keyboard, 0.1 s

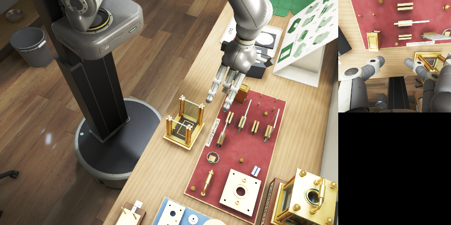R 215 715 611, -2 100 -2, -52 -3 -85, 48, tips 0 -37 176, 30 122 159, 0 35 178, -30 123 159. Base. Camera 885, -1 83 56, 100 1 0

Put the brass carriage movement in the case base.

> d14 f8 w11
